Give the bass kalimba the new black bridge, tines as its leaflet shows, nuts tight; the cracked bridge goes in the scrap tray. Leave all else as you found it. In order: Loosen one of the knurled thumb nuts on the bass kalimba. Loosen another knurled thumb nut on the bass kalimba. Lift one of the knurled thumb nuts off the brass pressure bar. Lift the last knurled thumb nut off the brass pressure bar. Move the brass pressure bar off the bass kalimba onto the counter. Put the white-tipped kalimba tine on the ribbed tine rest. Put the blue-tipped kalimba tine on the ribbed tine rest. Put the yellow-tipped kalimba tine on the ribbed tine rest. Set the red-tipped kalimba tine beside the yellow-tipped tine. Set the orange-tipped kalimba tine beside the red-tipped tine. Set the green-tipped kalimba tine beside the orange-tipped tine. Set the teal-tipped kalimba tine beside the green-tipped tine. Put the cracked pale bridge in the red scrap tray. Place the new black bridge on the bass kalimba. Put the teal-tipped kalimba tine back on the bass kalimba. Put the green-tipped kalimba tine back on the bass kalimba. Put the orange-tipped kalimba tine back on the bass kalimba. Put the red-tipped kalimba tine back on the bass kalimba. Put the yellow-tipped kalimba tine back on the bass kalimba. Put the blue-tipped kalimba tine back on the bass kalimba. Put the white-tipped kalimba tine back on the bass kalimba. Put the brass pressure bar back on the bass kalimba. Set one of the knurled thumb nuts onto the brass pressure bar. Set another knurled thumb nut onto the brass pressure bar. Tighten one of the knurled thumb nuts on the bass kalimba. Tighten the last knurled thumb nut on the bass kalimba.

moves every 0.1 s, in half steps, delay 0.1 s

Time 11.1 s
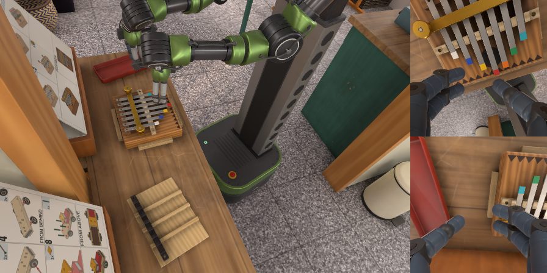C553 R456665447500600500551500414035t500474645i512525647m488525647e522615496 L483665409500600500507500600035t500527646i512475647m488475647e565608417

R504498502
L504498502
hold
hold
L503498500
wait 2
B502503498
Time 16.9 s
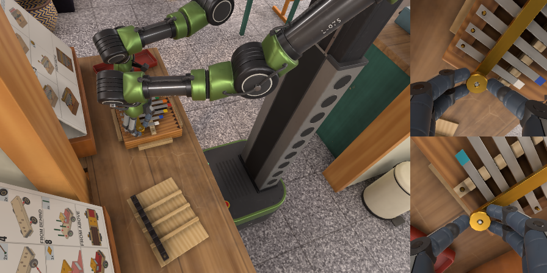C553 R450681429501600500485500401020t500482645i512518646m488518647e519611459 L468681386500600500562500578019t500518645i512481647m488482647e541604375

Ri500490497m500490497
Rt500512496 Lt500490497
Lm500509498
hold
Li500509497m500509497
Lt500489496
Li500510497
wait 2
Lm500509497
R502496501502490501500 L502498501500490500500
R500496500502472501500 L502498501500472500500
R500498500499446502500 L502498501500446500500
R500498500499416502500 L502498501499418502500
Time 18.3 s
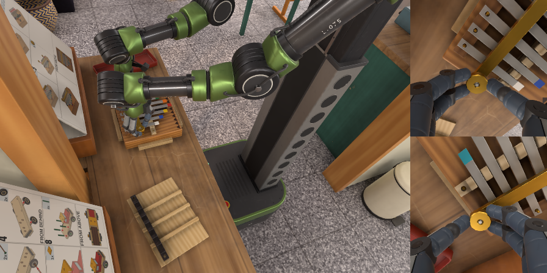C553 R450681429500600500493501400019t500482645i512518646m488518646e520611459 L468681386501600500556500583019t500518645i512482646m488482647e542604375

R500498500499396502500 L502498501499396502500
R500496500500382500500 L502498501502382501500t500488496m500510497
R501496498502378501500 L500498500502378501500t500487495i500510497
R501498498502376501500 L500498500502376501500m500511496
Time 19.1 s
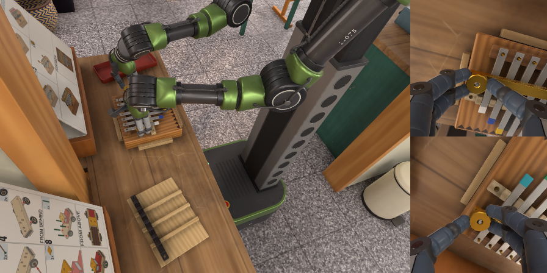C553 R450681429501600500591499458019t500482645i512517646m488518647e536618469 L467681386501600500442501581019t500518645i512482647m488482646e562614376

R503496500499386502500 L501498498500388503500
R503496500498404503500 L501498498500404503500
Rt500506498i500495498m500495498 Lt500493498i500505499m500505499
R503498500499488502500t500499500i500500501m500499500 L503498500499488502500t500501500i500501500m500501500
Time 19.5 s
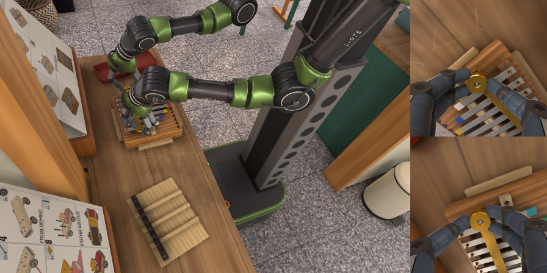C553 R450681429501600500599499516019t500482645i512517646m488518647e542619474 L467681386500600500406500535019t500518645i512482647m488482646e569617378

R502498501500536500500t500498500i500502500m500501500 L504498501500536500500t500502500i500499500m500499500
R502498501500578500500t500498500i500503500m500503500 L504500501500578500500t500503500i500497500m500497500
R502498501500604500500t500497500i500504500m500504500 L502500501500604500500t500503500i500496500m500496500
R502498501502618501500t500494500i500506500m500506500 L502500501502616501500t500505500i500494500m500494500
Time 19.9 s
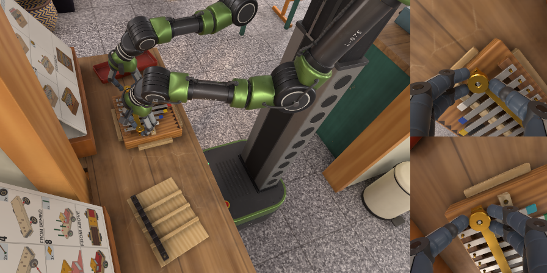C553 R450681429501600500600499499024t500479645i512520647m488520647e542619474 L467681385501600500414501551024t500522646i512480647m488481647e569617378

R502498501502622501500t500494500 L500496503502622501500t500505500m500495500
R502498501502624501500t500496500 L503496502502624501500t500505500
R502496501502624501500t500499500 L503496502502624501500t500503500
R502496501502624501500 L502496501503624500500t500501500
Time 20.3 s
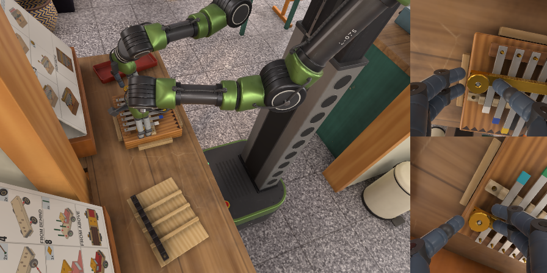C553 R450681429501600499579499438035t500473645i512525647m488525647e536618469 L468681386500600499463501593035t500527646i512475647m488475647e561614376

R502496501502624501500 L502496501501624498500t500499500
R502498501503624500500 L502496501501624498500
R502498501501614498500t500508500i500491500m500491500 L504496501501614498500t500491500i500509500m500509500
R503496502501596498500t500512500i500488500m500488500 L504496501501594498500t500488500i500512500m500512500
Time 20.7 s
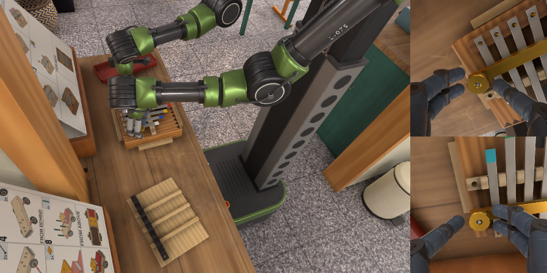C553 R450681429500600499523500403035t500473645i512525647m488525647e527614462 L468681385499600499529501596035t500527646i512475647m488475647e549609375

R503496502501558498500t500504500i500499500m500498500 Lt500496499i500504499m500504499
R503496502501512498500t500504499i500496499m500496499 L503498502501512498500t500499500i500503500m500503500
R502498501501462498500t500508496i500492497m500493497 L503498502500464500500t500495498i500505498m500504498
R503498500500422500500t500512495i500488496m500489496 L502498501500422500500t500490497i500509498m500508498
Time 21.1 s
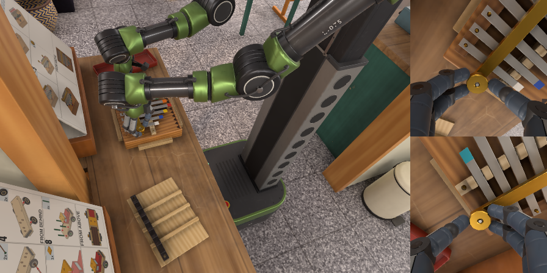C553 R450681429500600500494500400022t500480645i512520647m488519647e521612459 L468681386500600500555500583022t500521646i512481647m488481647e543605375

R503498500500396500500 L502498501500396500500t500486495i500512496m500512496
R502496501499382502500t500511496i500488496 L502498501500382500500
R502496501502378501500i500489496 L502496501500378500500
R502496501500376503500 L502496501502378501500
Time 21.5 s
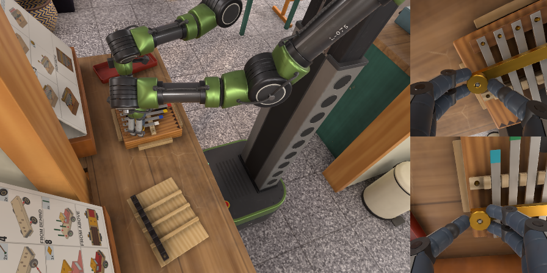C553 R450681429501600499545499411019t500481644i512518647m488517646e527615462 L468681386501600499505501600019t500519645i512483647m488483647e550610375

R502496501500376503500 L500496500502376501500
R502496501499374502500 L500498500500376503500
R502496501499374502500 L500498500500376503500
R503496500500374503500 L501496498500376503500
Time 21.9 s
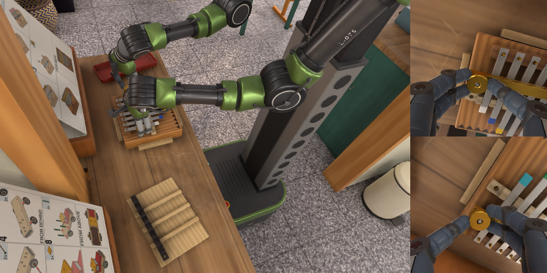C553 R450681429502600500591499458019t500481645i512518646m488517646e536618469 L467681386501600500442501581019t500519645i512483647m488483647e562614376

R500496500499386504500 L501496498500388503500
R500496500499404504500 L501496498499406504500
Rt500506498i500495498m500496498 Lt500493498i500505498m500505498
R499496502498486503500t500499500i500499500m500499500 L500498500499488502500t500501500i500501500m500501500
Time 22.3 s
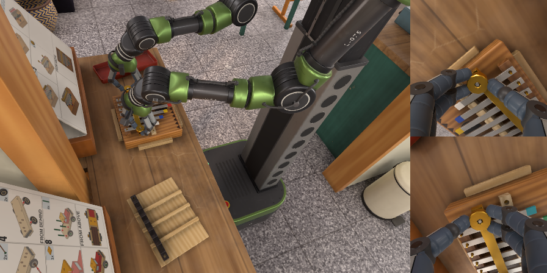C553 R450681429501600501599499516019t500482644i512518646m488517646e542619474 L467681385501600501406500535019t500519645i512483647m488483647e569617378

R499496502499536502500t500498500i500501500m500501500 L502498501500536500500t500502500i500498500m500498500
R500498503500576500500t500497500i500502500m500502500 L502498501498576499500t500503500i500497500m500497500
R500498503500604500500t500497500i500504500m500503500 L502498501500602500500t500503500i500496500m500496500
R502498501502616501500t500495500i500506500m500506500 L502498501500616500500t500506500i500493500m500493500
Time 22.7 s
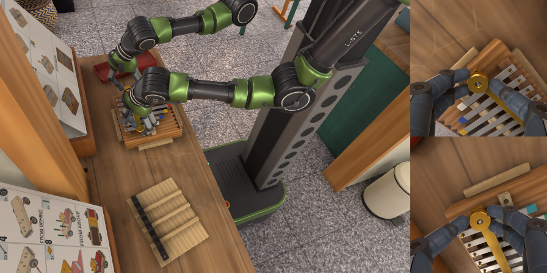C553 R450681429501600500600499499024t500479645i512520647m488520647e542619474 L467681385501600500414501551024t500522645i512480647m488481647e569617378

R499496502500622503500 L502498501502622501500i500495500
R500496500502624501500t500497501 L502496501502624501500t500503500
R502496501502624501500 L503496502502624501500
R502498501502624501500 L503496502503624500500
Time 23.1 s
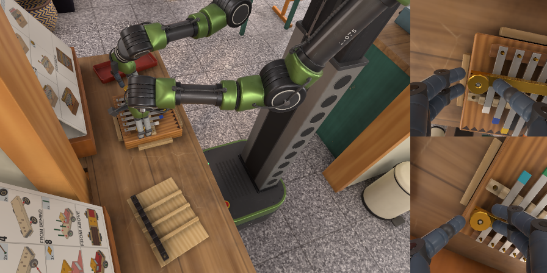C553 R450681429501600499579499438034t500474645i512525647m488525647e536618469 L468681385500600499463501593035t500527645i512475647m488475647e561614376

R503498502502624501500 L503498502503624500500
R502498501503624500500 L503498502503624500500
R503496502501614498500t500509500i500491500m500491500 L503496502501614498500t500492500i500509500m500509500
R503496502501596498500t500502500i500498500m500498500 L503496502501596498500t500488500i500512500m500512500
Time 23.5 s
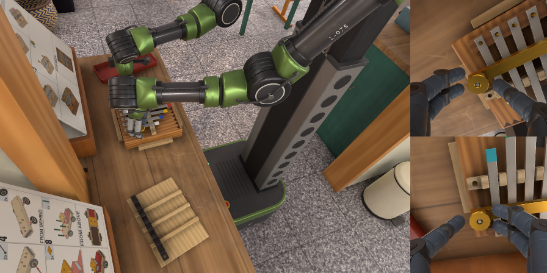C553 R450681429500600499523499403034t500474646i512525647m488525647e526614462 L468681386499600500528501596035t500527645i512475647m488475647e550609375

R503496502501558498500t500506498i500495499m500495499 Lt500498499i500502499m500502499
R502498501501512498500t500506500i500494500m500495500 L504496501501512498500t500495498i500505498m500504498
R503498500500462500500t500505500i500495500 L502498501500462500500t500491496i500508497m500507497
R503498500500422500500t500498501i500501500 L503498500500422500500t500487496i500511497m500510497
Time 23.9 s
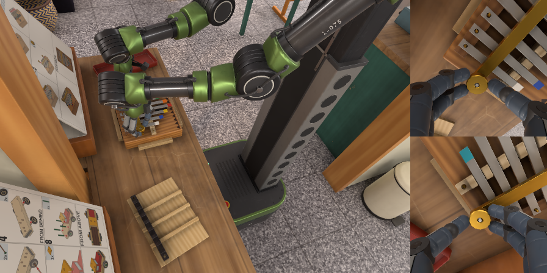C553 R450681429500600500494500400021t500481645i512520647m488519647e521612459 L468681386500600500555500583022t500520645i512481646m488481646e543605375

R503498500500396500500t500502499i500497499m500499499 L502498501500396500500t500489496m500510497
R502498501502382501500t500508497i500493498m500496498 L503498500500384500500m500510497
R502498501502376501500t500514495i500489497m500493497 L502498501500378500500
R500498500500376503500t500514495i500489497m500491497 L502498501500376500500
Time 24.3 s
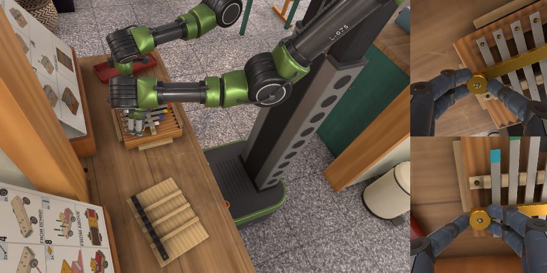C553 R450681429501600500545499411020t500481645i512519647m488517646e527615462 L467681386500600499506501600019t500519644i512483646m488482646e550610375

R500498500499374502500i500489496 L502498501502374501500
R501498498499374502500 L503498500502376501500
R502498501500374503500m500491497 L503498500500376503500
R503498500499376504500 L503498500500376503500
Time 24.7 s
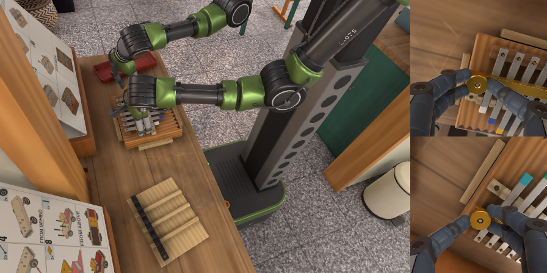C553 R450681429502600500591498458019t500482645i512518647m488517646e536618469 L467681386501600500442501582019t500519644i512483646m488482646e562614376

R502496501499386504500 L500498500500386503500
R500496500499404504500 L500498500499404504500
R500496500499430504500 L500496500499430504500
R499498502498458503500
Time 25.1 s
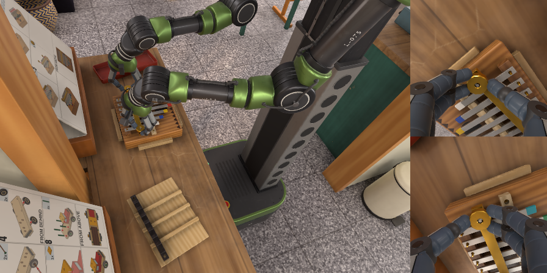C553 R450681429501600501599499515019t500482645i512518647m488517646e542619474 L467681385501600500407501536019t500519644i512483646m488482646e569617378

R499498502499480502500
hold
L502498501500498500500
hold
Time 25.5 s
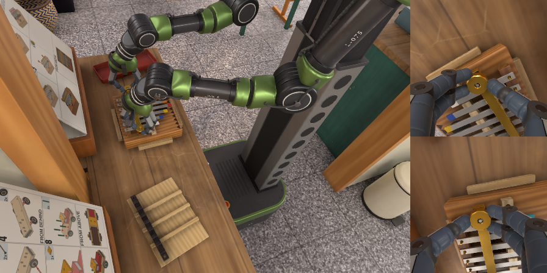C553 R450681428500600500596500528019t500482645i512519647m488517646e543619475 L467681385500600500403500524019t500519644i512483646m488482646e571617378

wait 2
R500498503499518502500t500506498i500494499m500495499 L502498501500518500500t500494499i500504499m500504499
R500498503500540500500t500499500i500499500m500499500 L502498501500540500500t500499500i500501500m500501500
R500498503500570500500t500498500i500501500m500501500 L502498501500570500500t500501500i500499500m500498500
R500498503500596500500t500498500i500503500m500503500 L503498502500596500500t500503500i500497500m500497500
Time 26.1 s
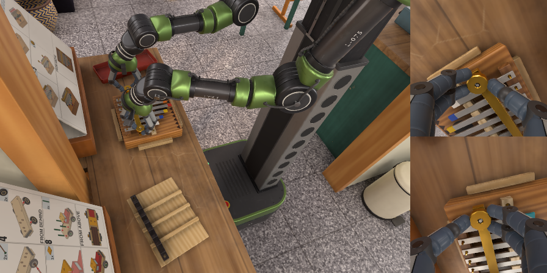C553 R450681429500600500598500521020t500481645i512519647m488518647e542619475 L467681385500600500405500531020t500520645i512483647m488482646e570617378

R502498501502612501500t500497500i500504500m500504500 L503498502500612500500t500504500i500496500m500496500
R500498500502620501500t500494500i500506500m500506500 L503498502502620501500t500505500i500493500m500495500
R500496500503622502500 L502498501502624501500t500505500m500495500
R500496500502624501500 L502498501502624501500t500502500
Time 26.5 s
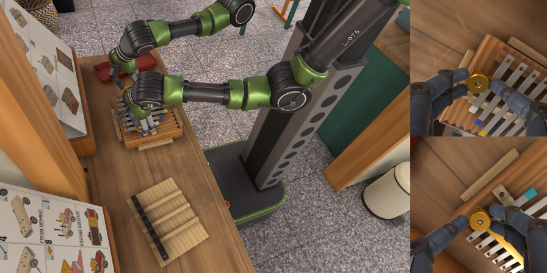C553 R450681429501600500595499467028t500477645i512523647m488522647e538618471 L468681386501600499434501575028t500524645i512479647m488478646e565616376

R503496500502624501500 L502498501502624501500
R504498501502624501500 L502496501503624500500
R504498501502624501500 L502496501503624500500t500500501
R504498501503620500500t500504500i500495500m500495500 L503496502501620498500t500497501i500505500m500504500
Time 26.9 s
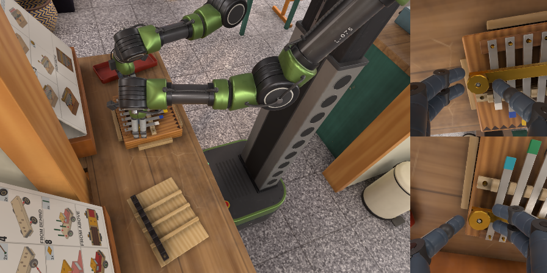C553 R450681429500600499547499412035t500474645i512526647m488525647e528615463 L468681385500600499504501600034t500526645i512475647m488475646e551610374

R503496502503606500500t500512500i500488500m500488500 L504498501501604498500t500489500i500512500m500512500
R503496502501582498500t500503499i500497499m500497499 L504496501501580498500t500497499i500503499m500502500
R502496501501536498500t500502500i500497500m500497500 L504496501501536498500t500493497i500506498m500506498
R503498500500488500500t500502499i500498499m500498499 L503496500500490500500t500498499i500502499m500501499
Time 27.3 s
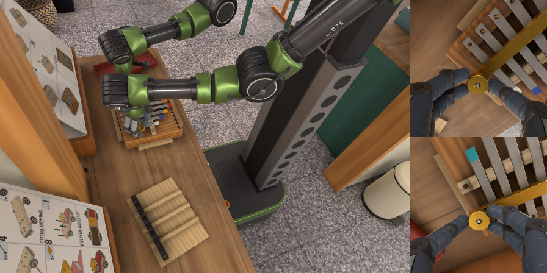C553 R450681429500600500497500400022t500480646i512519647m488518647e522612459 L468681386500600500552500585022t500520646i512481647m488481647e544606375

R503498500500440500500t500508498i500493498m500493498 L502498501500442500500t500493499i500506499m500506499
R503498500500408500500t500512496i500490497m500490497 L502498501500408500500t500489497i500510498m500509498
R501498498500388500500t500514495i500489497m500490497 L502498501500388500500t500486495i500511497m500510497
R501498498500380500500 L500498500500380500500
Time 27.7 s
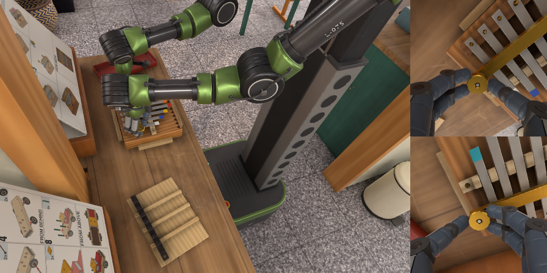C553 R450681429500600500522500402020t500480645i512517646m488517646e526614462 L468681386500600500529500596019t500519645i512483646m488482646e549609375

R501498498500376500500 L500498500500376500500
R501498498499376502500 L500498500502376501500
R501498498500374503500 L500498500502376501500
R501498498500374503500 L501498498500376503500
